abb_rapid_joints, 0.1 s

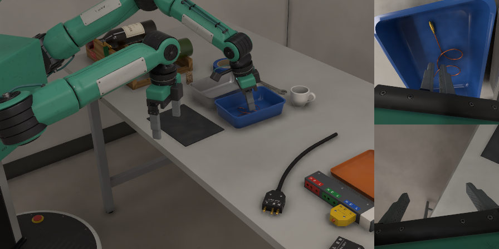R joints 110 12 -92 72 -72 98 -119, 641 -3 176, 0 0 -100, 0 100 0, 110. L joints -58 145 36 72 118 -61 53, 746 394 37, 19 8 -98, -51 86 -3, 11. Torso joints 435. Camera 1190 -1077 882, -36 78 -51, 92 39 -5
T_ROB_R: MoveAbsJ [109.9,12.1,-91.7,72.1,-72.3,98.2,-119.0], vmax, fine, tool0;
T_ROB_R: g_MoveTo 110.0;
T_ROB_L: MoveAbsJ [-57.6,145.3,36.1,72.3,118.4,-60.9,52.8], vmax, fine, tool0;
T_ROB_L: g_MoveTo 10.7;
Set_torso [434.8];

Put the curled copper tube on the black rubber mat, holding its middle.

T_ROB_L: MoveAbsJ [-57.8,145.2,36.1,72.4,118.3,-60.7,52.9], vmax, fine, tool0;
